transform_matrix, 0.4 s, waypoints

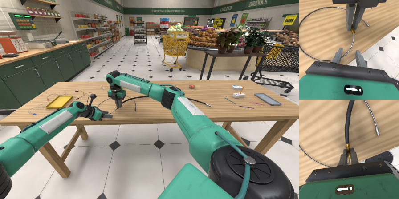R 750 -357 47, 0 -1 -100, -86 -51 0, 11. L 736 -267 24, 8 -76 -64, -100 -10 0, 42. Camera 122 -63 526, 61 -57 -54, -68 -73 0
right matrix: 0.509 -0.861 0.000 0.750 -0.861 -0.509 -0.007 -0.357 0.006 0.004 -1.000 0.047; gripper: 0.011
left matrix: 0.065 -0.995 0.075 0.736 -0.637 -0.099 -0.764 -0.267 0.768 0.001 -0.640 0.024; gripper: 0.042

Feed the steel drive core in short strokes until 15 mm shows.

right matrix: 0.511 -0.859 0.001 0.750 -0.859 -0.511 -0.008 -0.358 0.007 0.004 -1.000 0.047; gripper: 0.000
left matrix: 0.065 -0.995 0.076 0.739 -0.637 -0.100 -0.764 -0.265 0.768 0.001 -0.641 0.026; gripper: 0.001
